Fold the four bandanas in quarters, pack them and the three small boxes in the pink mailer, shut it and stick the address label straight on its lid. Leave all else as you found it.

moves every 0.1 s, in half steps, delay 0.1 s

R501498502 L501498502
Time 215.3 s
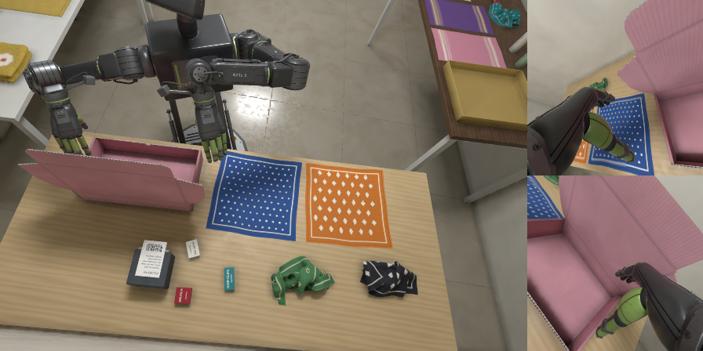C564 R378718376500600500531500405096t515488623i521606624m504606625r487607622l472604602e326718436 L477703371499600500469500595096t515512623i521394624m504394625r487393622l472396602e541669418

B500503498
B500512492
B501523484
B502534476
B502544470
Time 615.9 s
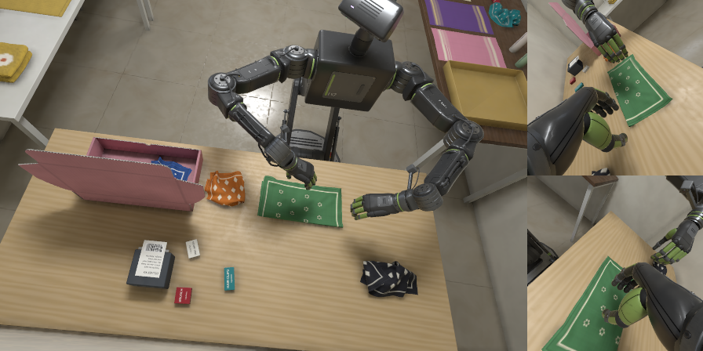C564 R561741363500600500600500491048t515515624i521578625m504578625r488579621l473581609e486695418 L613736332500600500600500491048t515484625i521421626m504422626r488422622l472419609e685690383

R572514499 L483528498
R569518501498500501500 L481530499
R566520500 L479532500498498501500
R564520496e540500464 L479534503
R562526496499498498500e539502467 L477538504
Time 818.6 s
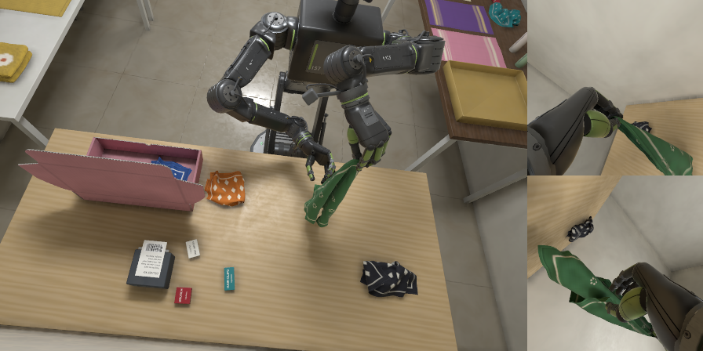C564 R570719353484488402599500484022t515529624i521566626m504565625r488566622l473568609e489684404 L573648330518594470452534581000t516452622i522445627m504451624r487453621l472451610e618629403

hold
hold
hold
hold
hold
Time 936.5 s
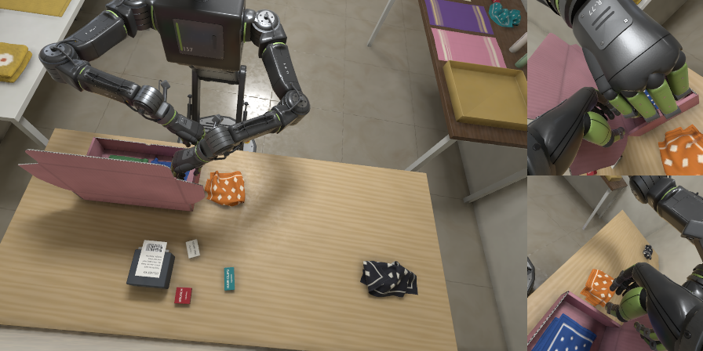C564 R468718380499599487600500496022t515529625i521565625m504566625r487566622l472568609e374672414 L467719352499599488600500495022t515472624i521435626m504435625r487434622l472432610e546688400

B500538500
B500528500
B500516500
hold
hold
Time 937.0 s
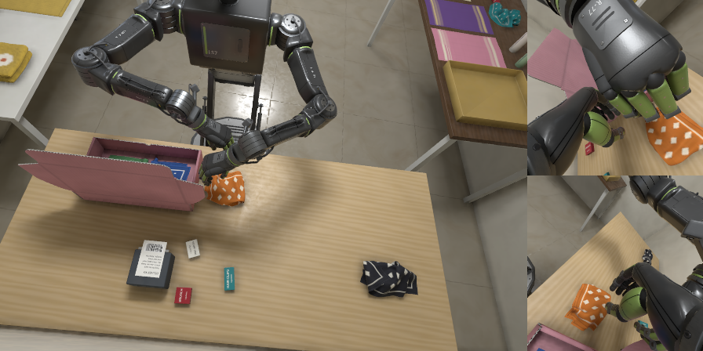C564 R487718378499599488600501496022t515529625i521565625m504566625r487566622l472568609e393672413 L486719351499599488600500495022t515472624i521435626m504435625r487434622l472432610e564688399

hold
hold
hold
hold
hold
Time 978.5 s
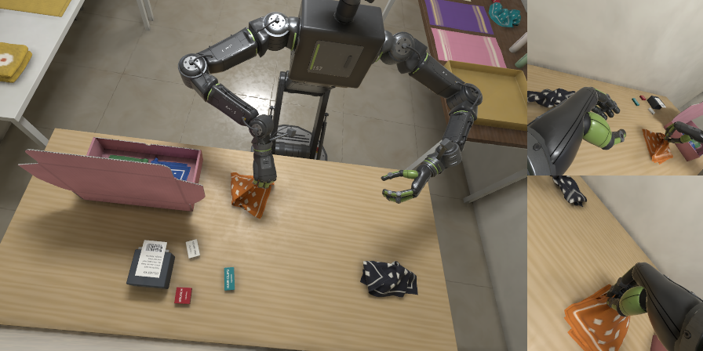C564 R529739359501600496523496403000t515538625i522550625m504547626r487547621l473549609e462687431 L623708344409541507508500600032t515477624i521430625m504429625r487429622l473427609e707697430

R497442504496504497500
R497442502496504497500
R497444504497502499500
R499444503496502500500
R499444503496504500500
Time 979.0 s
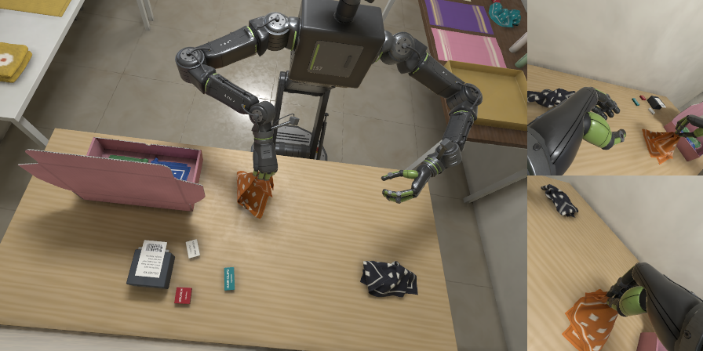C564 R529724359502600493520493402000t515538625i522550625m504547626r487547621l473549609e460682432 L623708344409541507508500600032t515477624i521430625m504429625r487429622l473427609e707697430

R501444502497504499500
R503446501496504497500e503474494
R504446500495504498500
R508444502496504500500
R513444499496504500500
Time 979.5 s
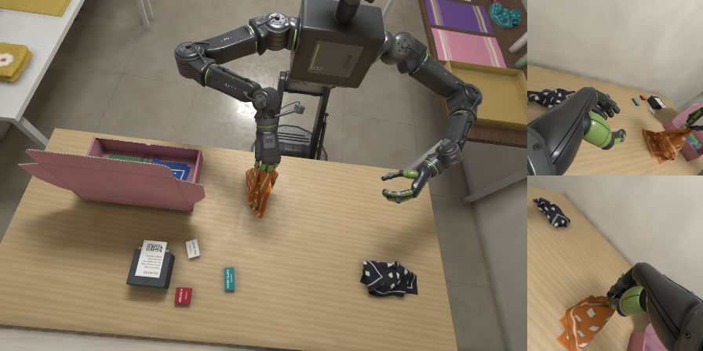C564 R530709359502599489516489402000t515538625i522550626m504547626r487547621l473549609e461676431 L623708344409541507508500600032t515477624i521430625m504429625r487429622l473427609e707697430

R517444497495504498500
R519446497495504498500
R521446497496504500500
R524446498496504500500
R526446497495504498500
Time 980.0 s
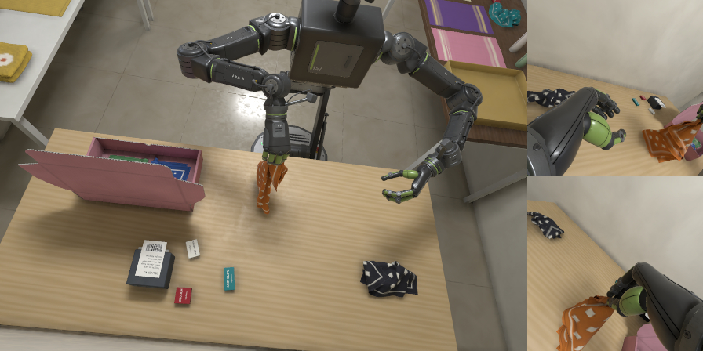C564 R535696357502599485513485402000t515538625i522550626m504547626r487547621l473549609e464672426 L623708344409541507508500600032t515477624i521430625m504429625r487429622l473427609e707697430

R527448494493504499500
R529446495493504499500
R529448495495504498500e527464478
R529450495495504498500e529468477
R528450496496504500500e530472476
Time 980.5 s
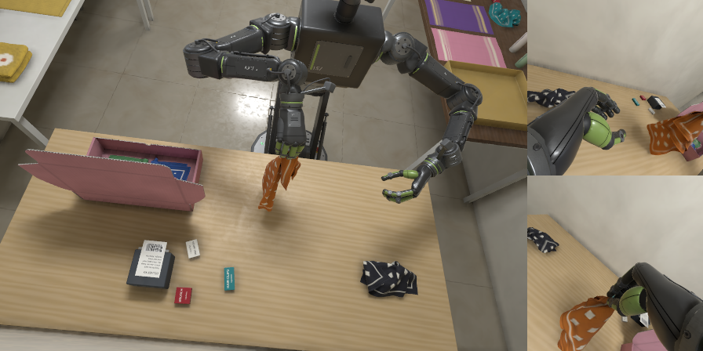C564 R543681355502598479509479403000t515538625i522550626m504547626r487547621l473549609e472663418 L623708344409541507508500600032t515477624i521430625m504429625r487429622l473427609e707696430

R528452496496504500500
R528454496495504498500
R529454495493504499500
R529454495493504499500
R532456496495502498500
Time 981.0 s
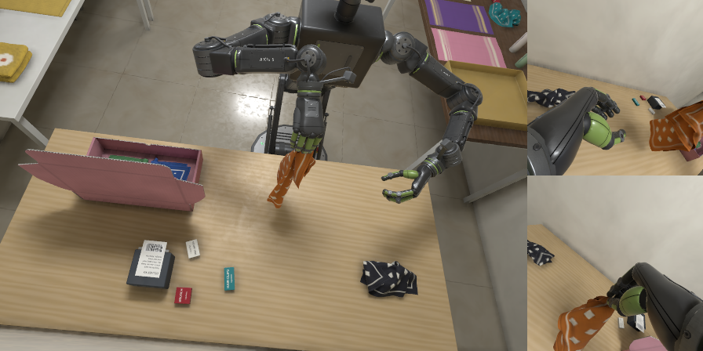C564 R552669353501596474505474404000t515538625i522550626m504547626r487547621l473549609e481655413 L623708344409541507508500600032t515477624i521430625m504429625r487429622l473427609e707696430

R532456496493502499500
R534458495493502499500
R536458494494504501500
R537460493496504500500
R539460492493502499500e543468490
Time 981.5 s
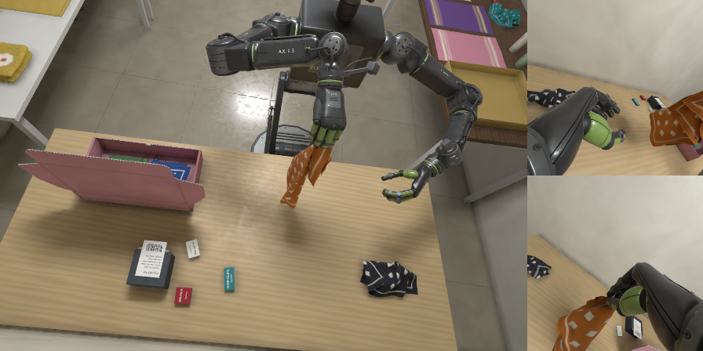C564 R561658350500595469503469405000t515538625i522550626m504547626r487547621l473549609e489650409 L623708344409541507508500600032t515477624i521430625m504429625r487429622l473427609e707696430

R533464493493502499500
R523472496
R513484499497502499500
hold
hold
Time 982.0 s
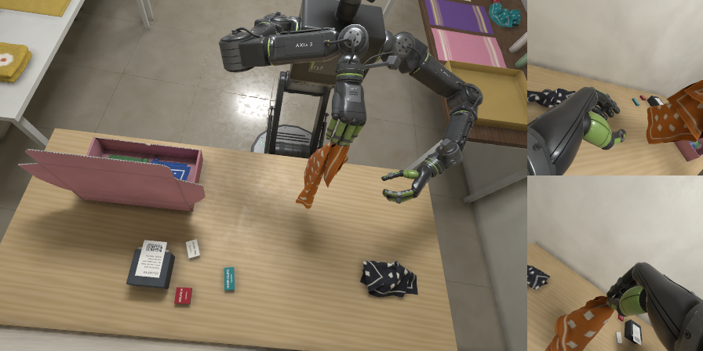C564 R568652348500594466501466406000t515538625i522550626m504547626r487547621l473549609e498644407 L624708344409541507508500600032t515477624i521430625m504429625r487429622l473427609e707696430

hold
hold
hold
hold
hold
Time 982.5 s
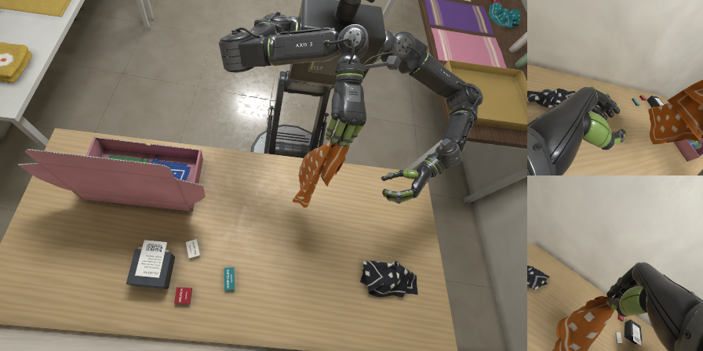C564 R568652348500594466501466406000t515538625i522550626m504547626r487547621l473549609e498644407 L623708344409541507508500600032t515477624i521430625m504429625r487429622l473427609e707696430

hold
hold
hold
hold
hold
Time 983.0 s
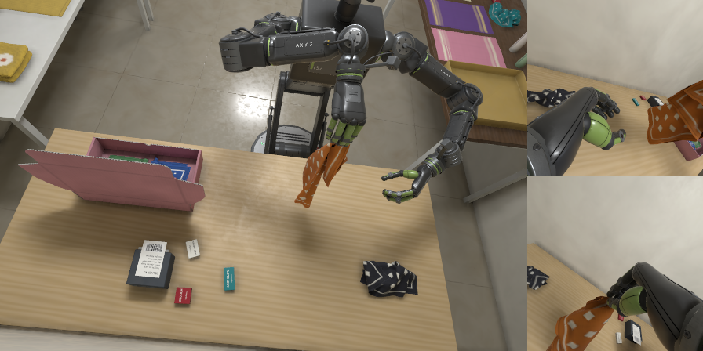C564 R568652348500594466501466406000t515538625i522550626m504547626r487547621l473549609e498644407 L624708344409541507508500600032t515477624i521430625m504429625r487429622l473427609e707696430

hold
hold
hold
hold
hold
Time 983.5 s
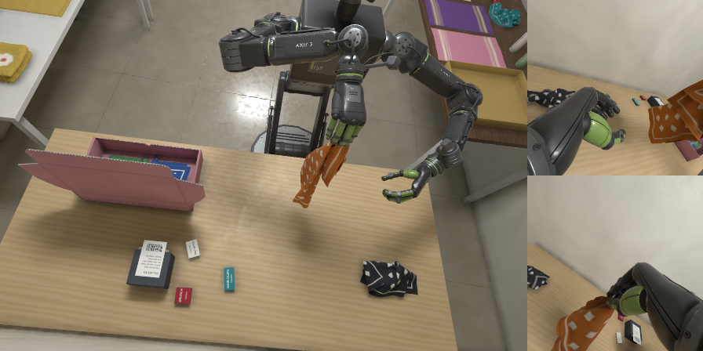C564 R568652348500594466501466406000t515538625i522550626m504547626r487547621l473549609e498644407 L624708344409541507508500600032t515477624i521430625m504429625r487429622l473427609e707696430

hold
hold
hold
R497498502501494502500 L497496502t500499500i500501500r500502500l500502500
R497498502501490502500 L494496501t501494499i500503499m500501500
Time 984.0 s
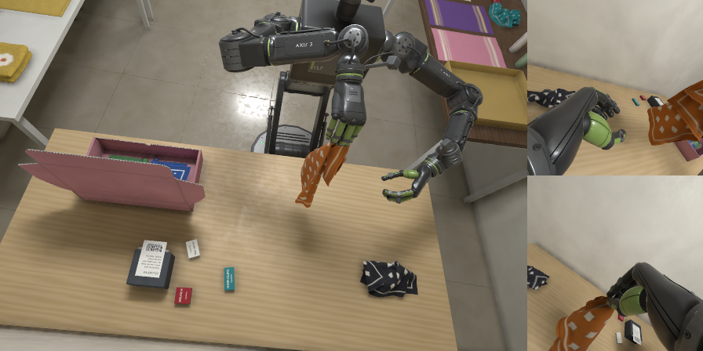C564 R568652348500594466503466406000t515538625i522550625m504547626r487547621l473549609e498644407 L623708344409541507508500600032t515476624i521430625m504429625r488430622l473427609e707696430

R495500503502484503500 L490496503501500502500t500498500i500502500m500502500
R497502502503480505500 L489496504t501495500i500503500m500501500
R497502504503480505500 L488496502499500503500t500502500i500499500
R497502504503480505500 L489494501t500502500i500499500m500501500
R498502501503480505500 L491494500499500503500i500499500
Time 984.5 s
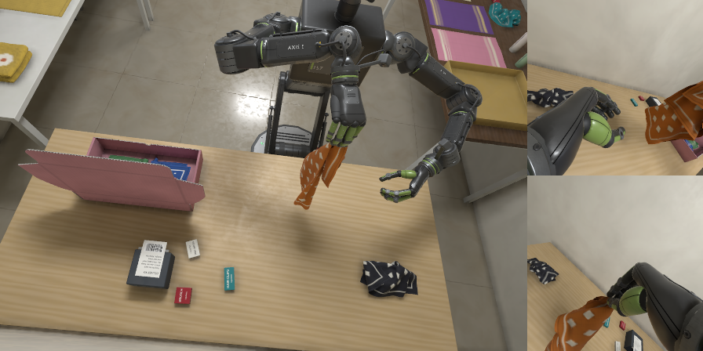C564 R568653348502595468520469407000t515538625i522550625m504547626r487547621l473549609e495646408 L621708344408539507508500600028t515474624i521432625m504431625r488431622l473429609e706697429

R498500501503480505500 L489494501
R497500504503480505500 L490496503501498502500
R497502502503480505500 L490496503501500502500
R497502502503478505500 L490496503499500503500
R497502502503478505500 L488496502499500503500
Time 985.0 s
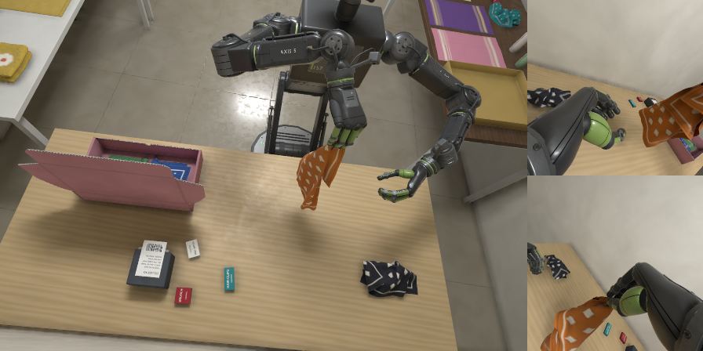C564 R568654348502596472540473412000t515538625i522550625m504547626r487547621l473549609e493649408 L619707344407537507508500600028t515475624i521432625m504432625r488431622l472429609e705697429

R497502502503480505500 L488496502
R498502501503480505500 L488494502499500503500
R499500503503480505500 L490494503
R499502503503480505500 L490496503501500502500
R497502504501480506500 L489496501501500502500
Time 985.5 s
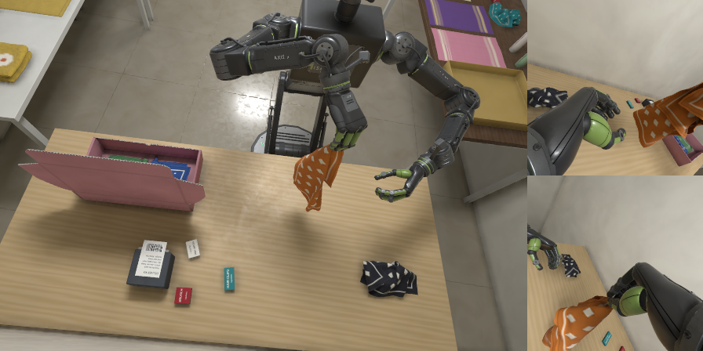C564 R568655348502597475557478421000t515538625i522550625m504547626r487547621l473549609e492651407 L616707344407535507508500600028t515475624i521432625m504432625r488431622l473429609e705698428

R497502504501480506500 L488496502e498496492
R497500502503480505500e502502499 L489496504499500503500e499496494
R498502501503480505500 L490494503
R499500503503480505500 L490496503501500502500
R499502503503478505500 L489496501501500502500
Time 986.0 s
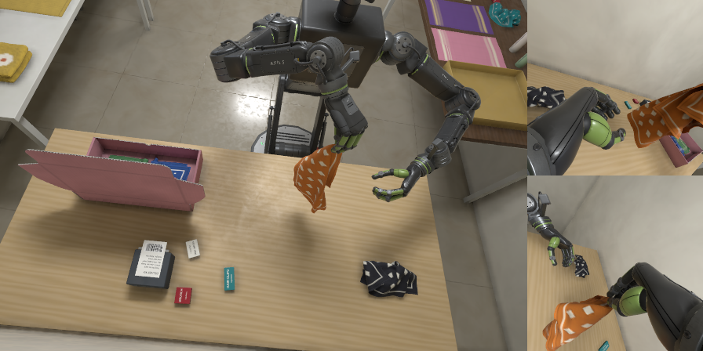C564 R568655348501597477573483433000t515538625i522550625m504547626r487547621l473549609e493652406 L614706344406533507508500600028t515475624i521432625m504432625r488431622l472429609e704697426

R497502502503478505500 L489496501499500503500
R497502502503480505500 L489494501499500503500
R497502504503480505500 L488494502
R500502504503480505500 L489496504501500502500
R499502503503480505500 L489496504
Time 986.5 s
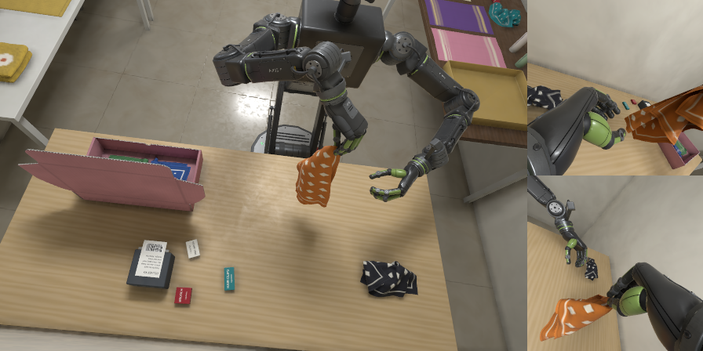C564 R568657348501598480585489449000t515538625i522550625m504548626r487547621l473549609e495654405 L611705344405531507508500600028t515475624i521432625m504432625r488431622l472429609e703698425

R497502502503480505500 L489496501499500503500
R497502504503480505500 L489494501
R499500503503480505500 L490496503499500503500
R497500504503484505500 L490496503
R497500504502490503500
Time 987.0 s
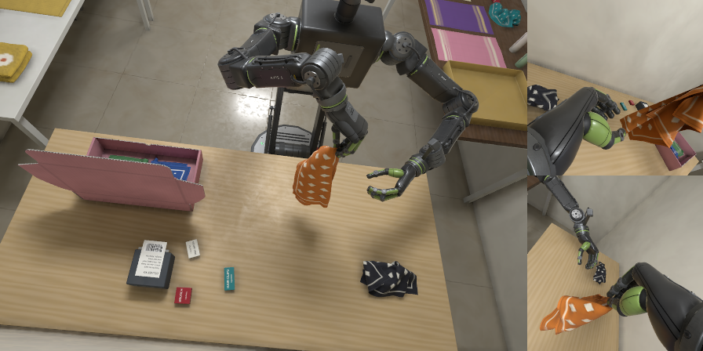C564 R568657348499598483594495465000t515538625i522550625m504548626r487547621l473549609e499654403 L609705344405529507508500600028t515475624i521432625m504432625r488431622l472429609e703699424

hold
hold
hold
hold
hold
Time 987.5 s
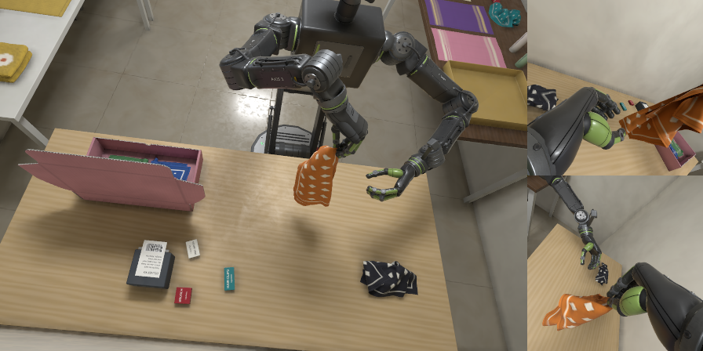C564 R568658348499599483594495467000t515538625i522550625m504548626r487547621l473549609e499654403 L609705344405529507508500600028t515475624i521432625m504432625r488431622l472429609e703699424

hold
hold
hold
hold
hold
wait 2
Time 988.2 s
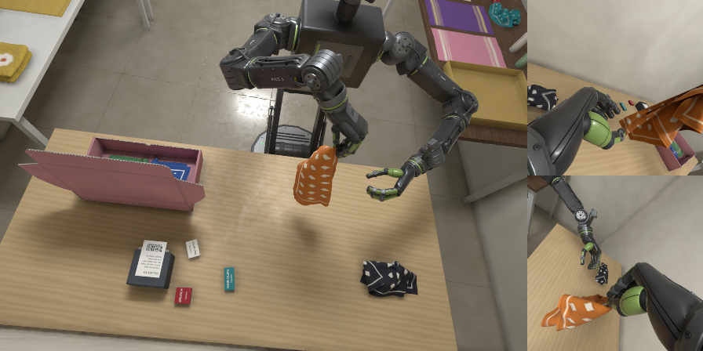C564 R568658348499599483594495467000t515538625i522550625m504548626r487547621l473549609e499654403 L609705344405529507508500600028t515475624i521432625m504432625r488431622l472429609e703699424

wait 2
L485494502501498502500
L472492499500496504500
L459492496500496504500
L451492495500496504500
L447490495498496505500
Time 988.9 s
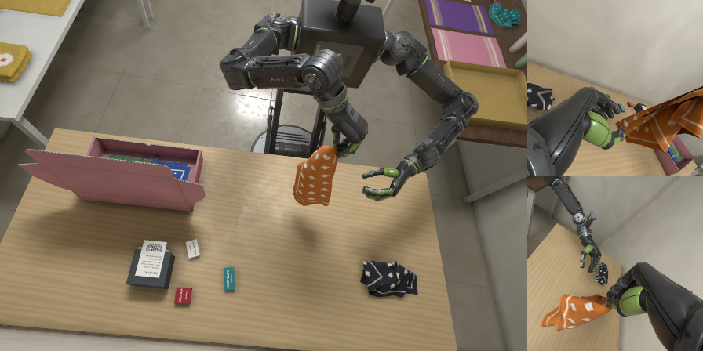C564 R568658348499599483594496467000t515538625i522550625m504548626r487547621l473549609e499654403 L602704343404526505505500600028t515475624i521432625m504432625r488431622l473429609e700698419

L447490495498494505500
L447490495498494505500
L450490496498496505500
L460492497500496504500
L474492498499496503500
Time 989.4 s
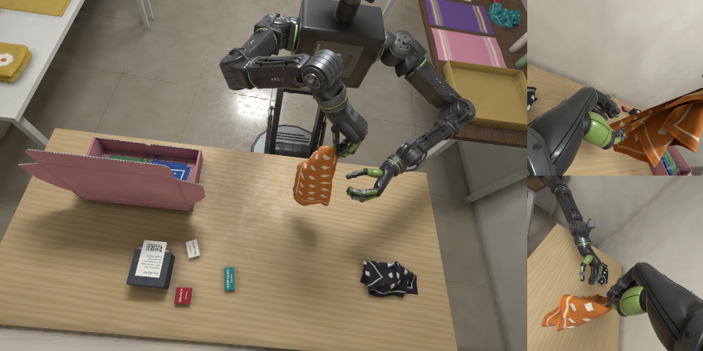C564 R568658348499599483594495467000t515538625i522550625m504548626r487547621l473549609e499654403 L588701340402521501502501600028t515475624i521432625m504432625r488431622l473429609e693701412

L487496501
Le495500496
hold
R499498503
L497498504
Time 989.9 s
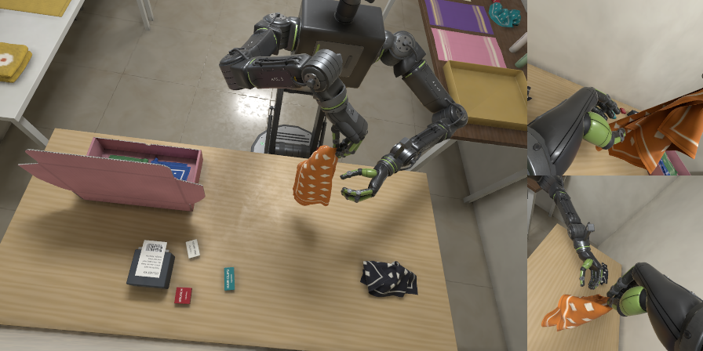C564 R568657348499599483594495467000t515538625i522550625m504548626r487547621l473549609e499654403 L586701340402520500500502600028t515475624i521432625m504432625r488431622l473429609e691702412

R499498503500498500500 L489498504
L479498503
L467498502501502502500
L459498504
L456498506500502500500
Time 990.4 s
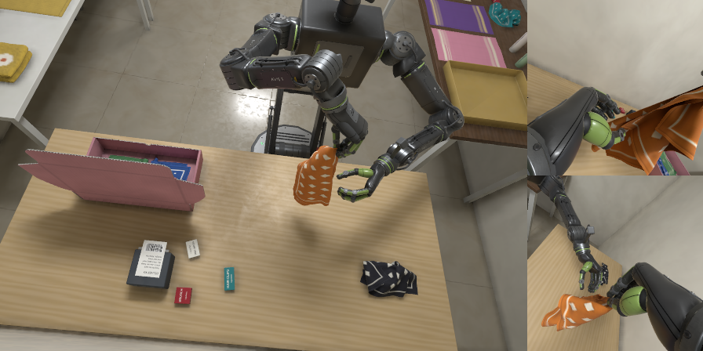C564 R568658348499599483594496467000t515538625i522550625m504548626r487547621l473549609e500654403 L581701340402519501501501600028t515475624i521432625m504432625r488431622l473429609e686706409

L457498505500502500500
L467500502500502500500
L477500504
L489498504
hold
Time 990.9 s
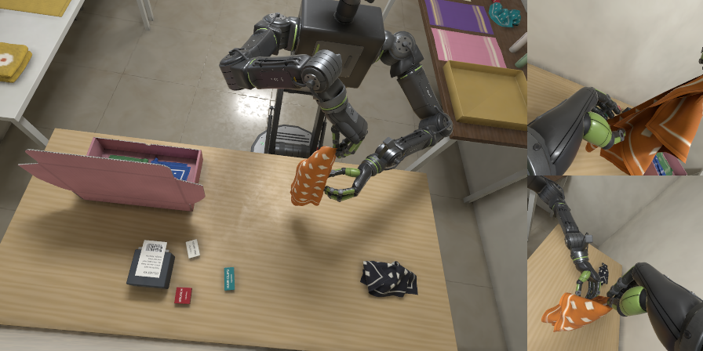C564 R568658348499599483594496467000t515538625i522550625m504548626r487547621l473549609e499654403 L572702341402519502503501600028t515475624i521432625m504432625r488431622l473429609e680710406

hold
hold
Lt500496500i500504500m500504500r500505500l500505500
hold
Li500505500m500504500r500505500l500505500
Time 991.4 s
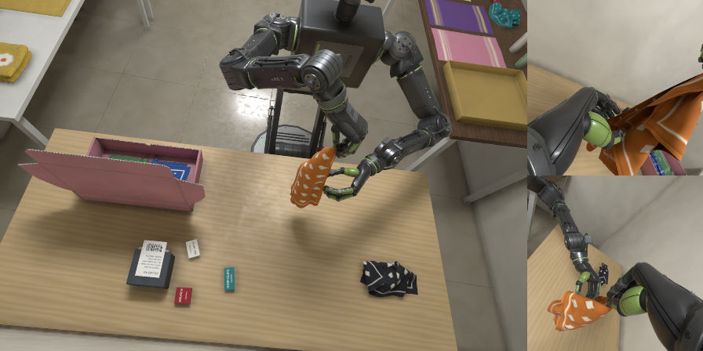C564 R568657348499599483594496467000t515538625i522550625m504548626r487547621l473549609e499654403 L572702341402519502502501600027t515474624i521432625m504433625r488432622l472430609e680710406

Lt500497500i500505500m500504500r500505500l500506500
Lt500497500i500505500m500504500r500505500l500506500
Lt500497500i500505500m500505500r500505500l500506500
Lt500497500i500505500m500505500r500505500l500506500
Lt500497500i500505500m500505500r500505500l500506500
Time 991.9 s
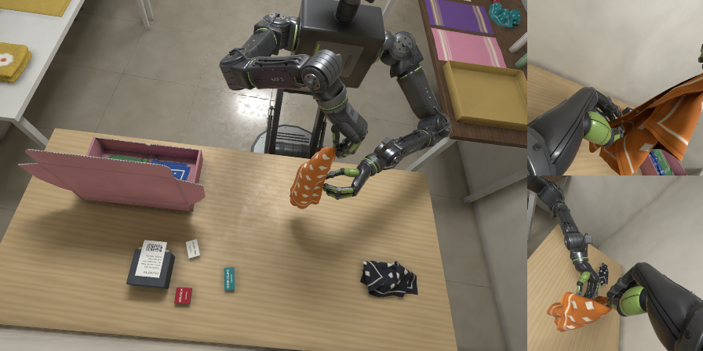C564 R568658348499599483594495467000t515538625i522550625m504548626r487547621l473549609e499654403 L572702341402519502502501600014t515469624i521440625m504440625r488441622l472439610e680710406

Lt500496500i500505500m500505500r500505500l500506500
Lt500496500i500505500m500505500r500505500l500506500
Lt500496500i500505500m500505500r500505500l501506500
Lt500496500i500506499m500505500r500505500
Lt500496500i500506499m500505500r500505500
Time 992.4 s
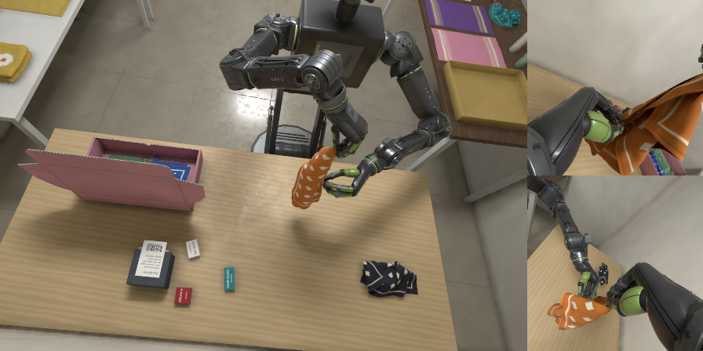C564 R568658348499599483594495467000t515538625i522550625m504548626r487547621l473549609e499654403 L572702341402519502502501600000t516463624i521448626m504448625r487449622l472450610e680710406

Lt499496500m500505500
Lt500495500m500503500
Lt500494500
Lt500493500
Lt500492499
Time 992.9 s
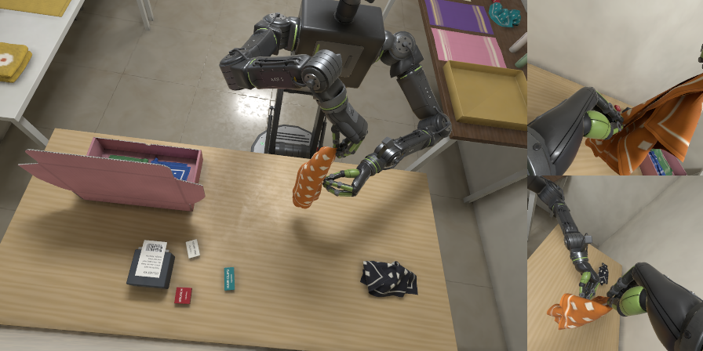C564 R568658348499599483594495467000t515538625i522550625m504548626r487547621l473549609e499654403 L572702341402519502502501600000t515461625i522452625m504453626r487453622l473451610e680710406

Lt501493498i499503499m500502499
Lt502485495i499507497m500504498
Lt502480493i498510496m501505497
Lt502479492i498511495m501505497
Lt502481493
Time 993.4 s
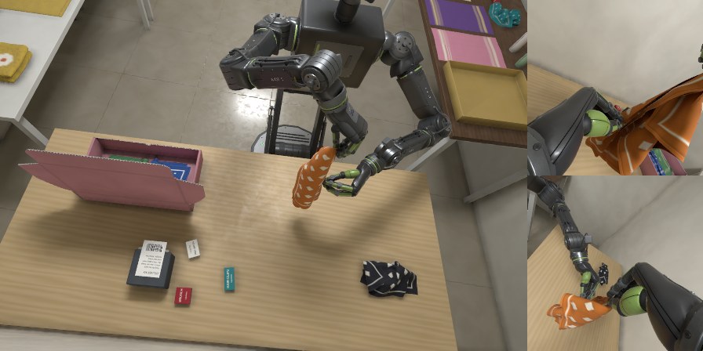C564 R568658348499599483594495467000t515538625i522550625m504548626r487547621l473549609e499654403 L572702341402519502502501600000t514458625i522450625m503453626r487453622l473451610e680710406

hold
hold
hold
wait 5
L507498501r500499500
L516498500t502491497i500505498m500499499r500494500l499496500
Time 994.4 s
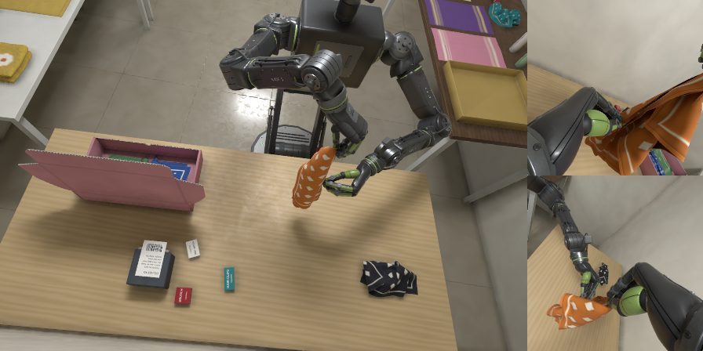C564 R568658348499599483594495467000t515538625i522550625m504548626r487547621l473549609e499654403 L573702340402519502502501600000t514457625i520449626m504453626r487453622l473451610e681709406

L525496500t502505499i501493500m500489500r500488500l498487500
L530498501t502511499i501486500m499485500r500484501l500485500e526470506
L532498500t501513499i500488500m500489500r500490500l500488500e529466507
L530498501t500512500i500491500m501491500r500492500l501493500e524470507
L523500501m501495500l500496500e520478507
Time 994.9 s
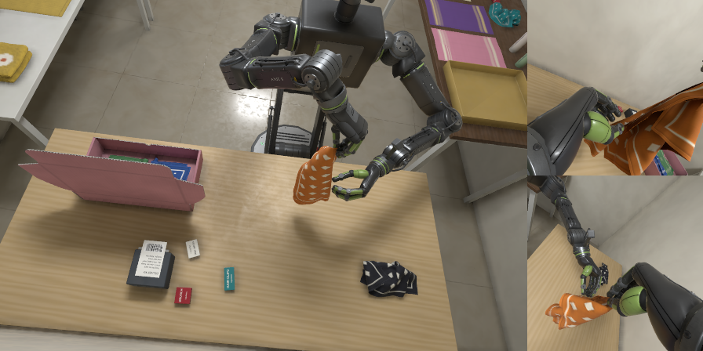C564 R568658348499599483594496467000t515538625i522550625m504548626r487547621l473549609e499654403 L581702340402519502502501600017t515468624i521436626m504438625r487437622l472435610e688703409

L517498502e511484503
Le505492502
hold
hold
hold
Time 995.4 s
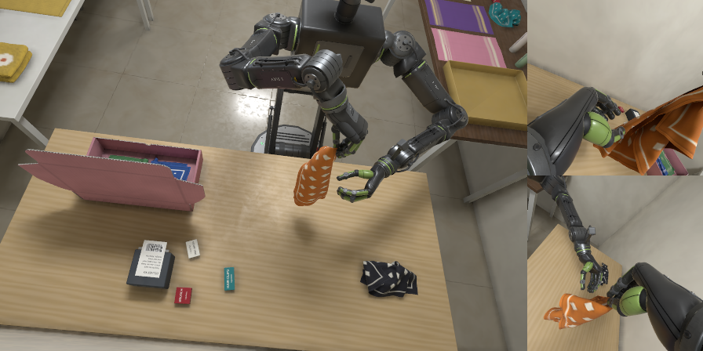C564 R568657348499599483594496467000t515538625i522550625m504548626r487547621l473549609e499654403 L583701340402519502502501600022t515472624i521435625m504434625r487434622l472433610e690701409

hold
hold
hold
hold
hold
